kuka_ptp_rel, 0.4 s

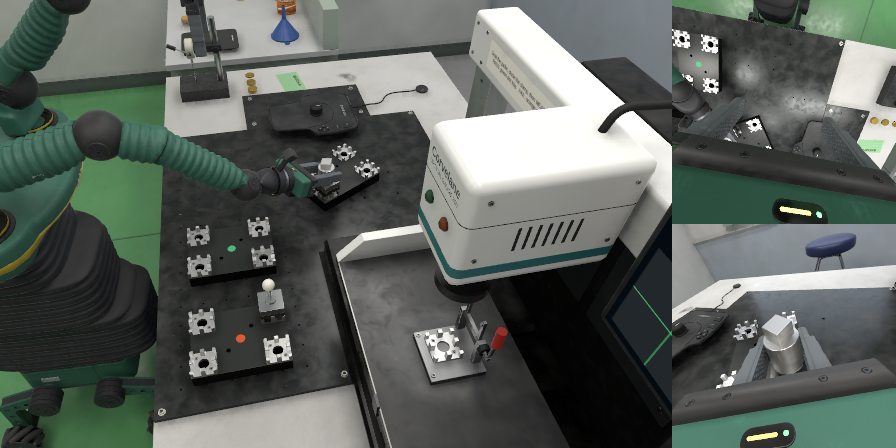R joints -1 65 6 67 123 30 37, 819 -22 930, 79 50 -35, 53 -85 -1, 41. L joints -7 36 2 30 -1 114 8, 543 133 1230, 0 0 -100, 0 100 0, 110. Torso joints 608. Base. Camera 678 -1041 1775, 11 70 -71, 99 -15 1

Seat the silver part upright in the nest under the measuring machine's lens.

R: PTP_REL {A1 2.64, A2 -10.59, A3 -0.88, A4 7.98, A5 -6.78, A6 0.79, A7 7.29}
R: GRIP(1.2)
L: PTP_REL {A1 -0.01, A2 0.09, A3 0.00, A4 -0.08, A5 -0.01, A6 0.00, A7 0.01}
